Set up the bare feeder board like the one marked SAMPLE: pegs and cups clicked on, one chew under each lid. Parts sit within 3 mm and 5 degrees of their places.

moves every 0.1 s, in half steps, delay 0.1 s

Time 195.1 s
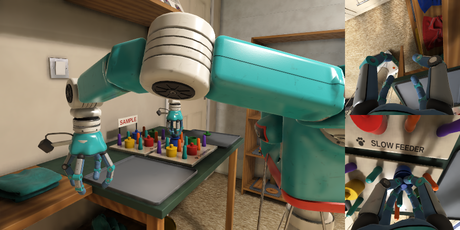C509 R502574532501600500592499540009t500492623i512500623m500514623r490500623e571510550 L451564377500600499400500506060t500537623i537500623m500463623r463500623e503495329

R503506500i477503486m501475484r518503489
Ri477503486m501475484r518503489
Ri477503486m501475484r518503489
Ri477503486m501475484r518503489
Rt500513492i482502490m501480489r514502492
Rt500505498i494501497m500493497r505501498
Rt500499500i501500500m500501500r499500500
Rt500498500i502500500m500502500r498500500
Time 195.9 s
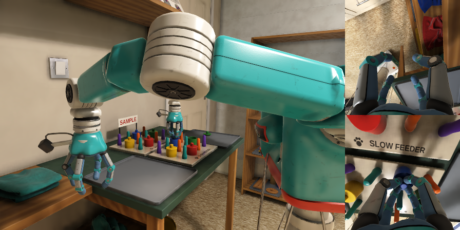C509 R502575532501600501592499540013t500490624i514500624m500515624r488500623e571510550 L451564377500600499400500506060t500537623i537500623m500463623r463500623e503495329

Rt500497500i503500500m500503500r497500500
Rt500496499i504500499m500504499r496500499
Rt500487499i511500499m500511499r489500499
Rt500485499m500512499r490500500
R502498499t500486499i507500500m500507500
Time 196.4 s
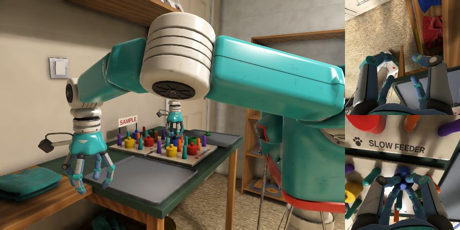C509 R502575532501600501592499540030t500480622i522500623m500523623r481500622e571510550 L451564377500600499400500506060t500537623i537500623m500463623r463500623e503495329

Rt500491500i501500501m500500501
Rt500500501
R502496499t500504501m500497500
R500494500i499500500
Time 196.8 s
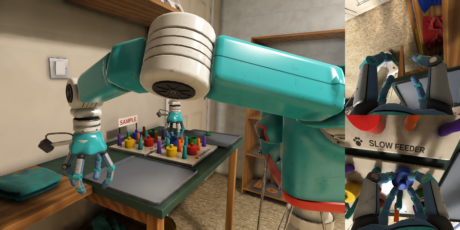C509 R503575532501600501592499540037t500474623i523500623m500525624r478500623e571510550 L451564377500600499400500506060t500537623i537500623m500463623r463500623e503495329

R500494500t500503500m500497499
Rm500499500
hold
hold
R502476499
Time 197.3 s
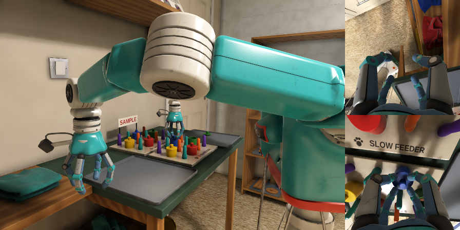C509 R502575532501600500592499540033t500477623i523500623m500523623r477500623e571510550 L451564377500600499400500506060t500537623i537500623m500463623r463500623e503495329

R505456503
R521448524
R539452549
R553466568
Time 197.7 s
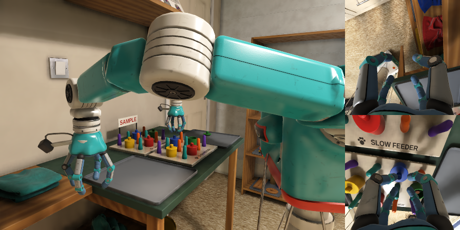C509 R506566537501600501592499540033t500477623i523500623m500523623r477500623e576505552 L451564377500600499400500506060t500537623i537500623m500463623r463500623e503495329

R562484579
R564498585
R564504585
R564508585
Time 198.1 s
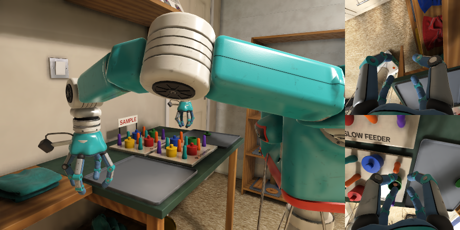C509 R518565552501600501592499540033t500477623i523500623m500523623r477500623e587503555 L451564377500600499400500506060t500537623i537500623m500463623r463500623e503495329

R566510583
R566514583500498500500
R563516583
R563516583
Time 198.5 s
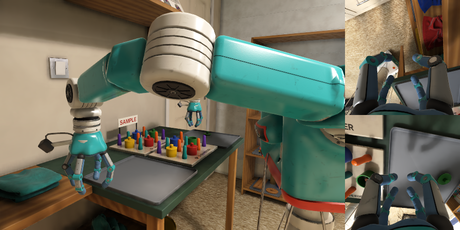C509 R533568572501600500591499541033t500477623i523500623m500523623r477500623e602500557 L451564377500600499400500506060t500537623i537500623m500463623r463500623e503495329

R561518582
R564520582501500502500
R563520580
R555516571
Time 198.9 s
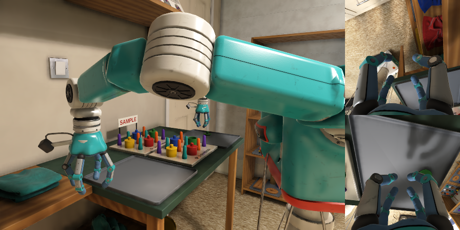C509 R546573589500600500591500541033t500477623i523500623m500523623r477500623e608500557 L451564377500600499400500506060t500537623i537500623m500463623r463500623e503495329

R546514561
R533510545
R522508529
R510504512
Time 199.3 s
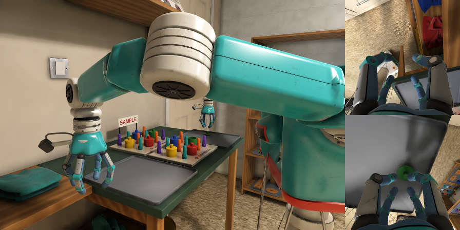C509 R554575600500600500591500541033t500477623i523500623m500523623r477500623e608501557 L451564378500600499400500506060t500537623i537500623m500463623r463500623e503495329

R505504503500500500500
hold
hold
hold
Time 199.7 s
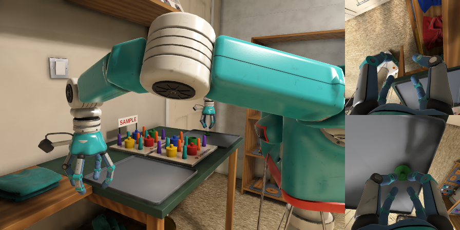C509 R554576600500600500591500541033t500477623i523500623m500523623r477500623e608501557 L451564377500600499400500506060t500537623i537500623m500463623r463500623e503495329

R500508500e493500501
R500520500e490502501
R499530498498500501500
R500534500t500504500i496500500m500495500r504500500
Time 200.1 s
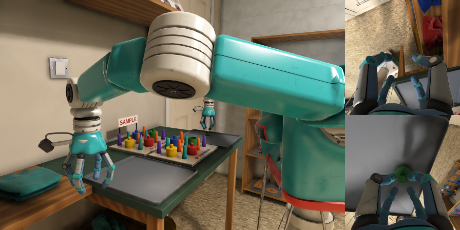C509 R554579600500600500591500541033t500477623i523500623m500523623r477500623e607501557 L451564377500600499400500506060t500537623i537500623m500463623r463500623e503495329

R501528502i495500500r505500500
R502518499t500505500i495500500m500495500
R502508499t500505500i495500500m500494500r505500500
Rt500505500i495500500m500494500r505500500
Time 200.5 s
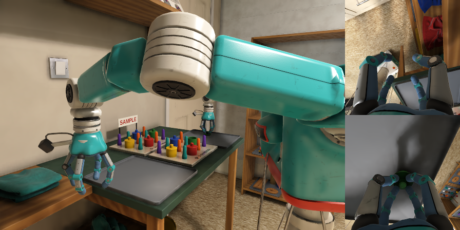C509 R554585600500600500591500541024t500481623i518500623m500518623r481500623e606504557 L451564377500600499400500506060t500537623i537500623m500463623r463500623e503495329

Rt500505500i495500500m500495500r505500500
Rt500505500i494500500m500494500r505500500
Rt500505500i494500500m500494500r505500500
Rt500499500i498500500m500494500r505500500
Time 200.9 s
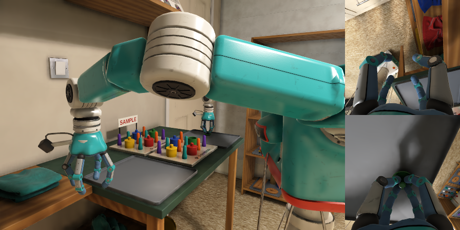C509 R554585600500600500591500541012t500487624i513500624m500512624r487500624e606504557 L451564377500600499400500506060t500537623i537500623m500463623r463500623e503495329

Rt500501499i497500499m500498499r502500499
R502496499t500508496i489500494m500490494r509500495
R500480497t500515492i481500488m500483488r517500489
R497462490t500518490i475500484m500477484r522500485
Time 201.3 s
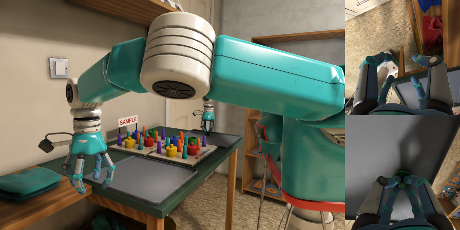C509 R554584600500600500591500541010t500487623i512500623m500511623r489500623e606504557 L451564378500600499400500506060t500537623i537500623m500463623r463500623e503495329

R484458459i476500485
R469464429m500478486r521500487
R461470410t500516491
R458474404i477500485
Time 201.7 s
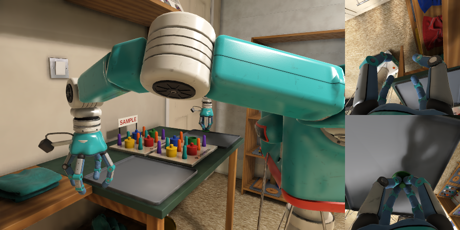C509 R549577590500600500591500541009t500488623i511500623m500510623r489500622e608500557 L451564377500600499400500506060t500537623i537500623m500463623r463500623e503495329

R458476402
R457476403
R456476401
R456478401
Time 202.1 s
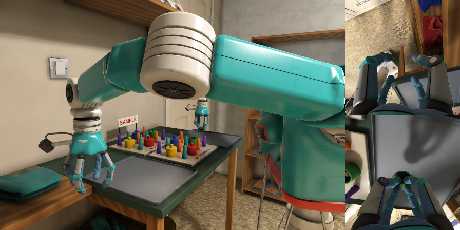C509 R538572566500600500591500541009t500488623i511500623m500510623r489500622e607498556 L451564377500600499400500506060t500537623i537500623m500463623r463500623e503495329

R457480400
R458482402
R463486413e456506498
R469492429
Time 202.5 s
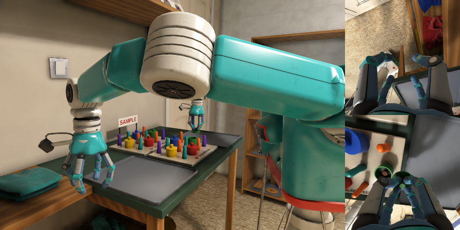C509 R529569546500600500591500541009t500488623i511500623m500510623r489500622e599500556 L451564377500600499400500506060t500537623i537500623m500463623r463500623e503495329

R479500450
R488508471
R497508487
R502504496
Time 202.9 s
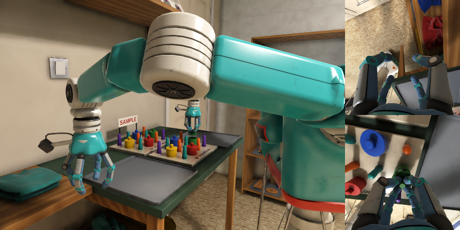C509 R525570539500600500591500541009t500488623i511500623m500510623r489500622e594501556 L451564377500600499400500506060t500537623i537500623m500463623r463500623e503495329

hold
hold
R501498502
hold
hold
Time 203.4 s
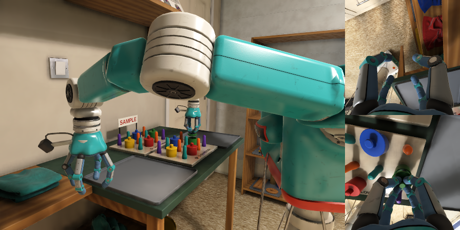C509 R526571539500600500591500541009t500488623i511500623m500510623r489500622e594501556 L451564377500600499400500506060t500537623i537500623m500463623r463500623e503495329

R502504499
R503510500503500500500
R503514500
R502514499
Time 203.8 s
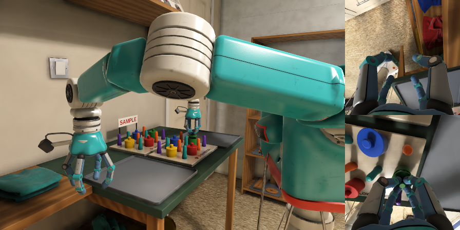C509 R526572539500600501591500541009t500488623i511500623m500510623r489500622e594502556 L451564377500600499400500506060t500537623i537500623m500463623r463500623e503495329

R502512499
R503510500
hold
hold
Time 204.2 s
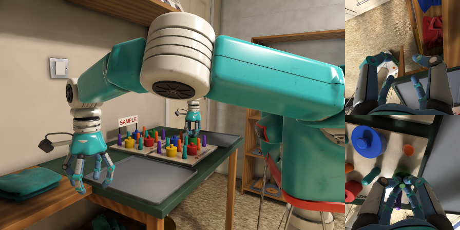C509 R526575539500600501591500541009t500488623i511500623m500510623r489500623e594503556 L451564377500600499400500506060t500537623i537500623m500463623r463500623e503495329

R500498500
hold
Rt500512493i482499489m500483490r516499490
Rt500504498i494500497m500494497r506500497
Rt500499500i501500500m500501500r499500500
Rt500498500i502500500m500502500r498500500
Rt500497500i503500500m500503500r497500500
Rt500496500i504500500m500504500r496500500
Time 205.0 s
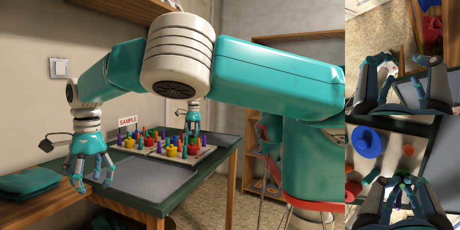C509 R526575539500600501591500541013t500486623i513500623m500512623r487500623e593503556 L451564377500600499400500506060t500537623i537500623m500463623r463500623e503495329

Rt500490500i511500500m500511500r490500500
Rt500490500m500513500r492500500
Rt500491500i508500500m500509500
Rt500494500i503500500m500504500
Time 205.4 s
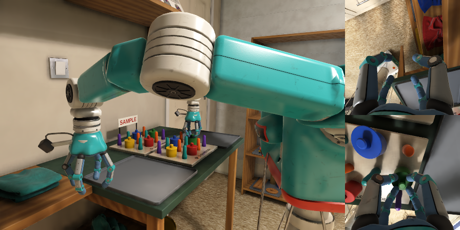C509 R526575539500600501591500541034t500476623i523500623m500523623r479500623e593503556 L451564377500600499400500506060t500537623i537500623m500463623r463500623e503495329

Rt500499500
R503496500t500503500m500499500
R503492500r499500501
Ri499500500
hold
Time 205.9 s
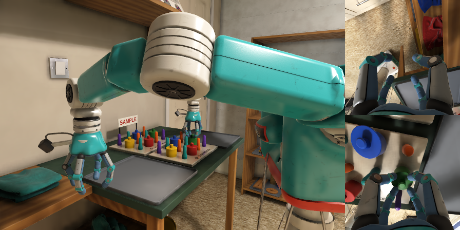C509 R526575539500600501591500541034t500476623i523500623m500523623r478500623e594503556 L451564377500600499400500506060t500537623i537500623m500463623r463500623e503495329

hold
R502480499t500497500i503500500m500503500r497500499
R504462502t500496500i505500500m500505500r496500499
R513446515t500488500i513500500m500513500r488500500
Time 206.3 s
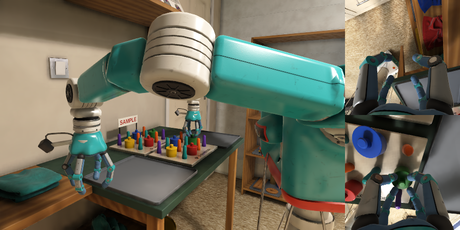C509 R526574539500600501591500541033t500477623i523500623m500523623r477500623e594502556 L451564378500600499400500506060t500537623i537500623m500463623r463500623e503495329

R524440532t500481500i519500500m500520500r480500500
R536438546i517500500
R544442555
R546444558m500505500
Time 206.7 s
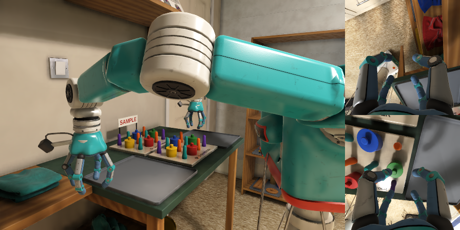C509 R531560546500600501591500541070t500458623i540500623m500541623r459500623e604496556 L451564377500600499400500506060t500537623i537500623m500463623r463500623e503495329

R546446558
R542454553
R536464546
R527474535
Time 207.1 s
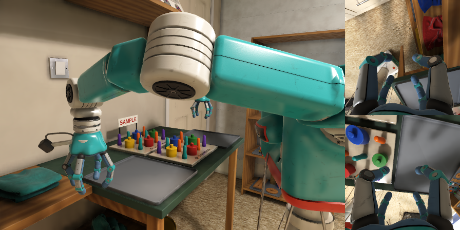C509 R540550558500600501591500541075t500456623i544500623m500544623r456500623e614491554 L451564377500600499400500506060t500537623i537500623m500463623r463500623e503495329

R521482524499500498500
R513490515
hold
hold
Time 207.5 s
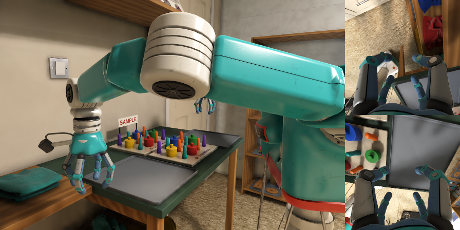C509 R544547563500600500591500541075t500456623i544500623m500544623r456500623e616490554 L451564377500600499400500506060t500537623i537500623m500463623r463500623e503495329

hold
R503496500
hold
hold
R500498500
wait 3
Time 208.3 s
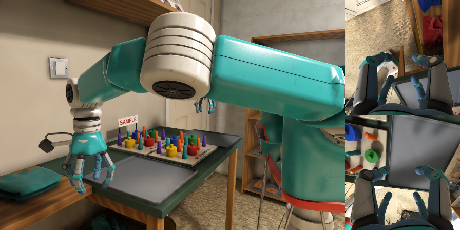C509 R544547563500600500591500541075t500456623i544500623m500544623r456500623e616490554 L451564377500600499400500506060t500537623i537500623m500463623r463500623e503495329

hold
hold
hold
hold
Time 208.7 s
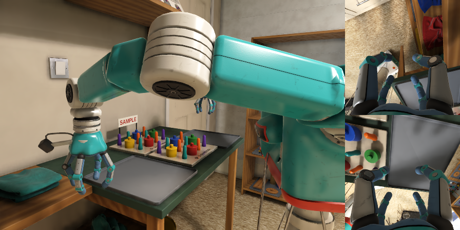C509 R544547563500600500591500541075t500456623i544500623m500544623r456500623e616490554 L451564377500600499400500506060t500537623i537500623m500463623r463500623e503495329

hold
hold
hold
hold
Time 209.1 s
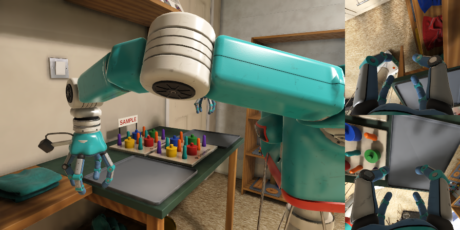C509 R544547563500600500591500541075t500456623i544500623m500544623r456500623e616490554 L451564377500600499400500506060t500537623i537500623m500463623r463500623e503495329

done
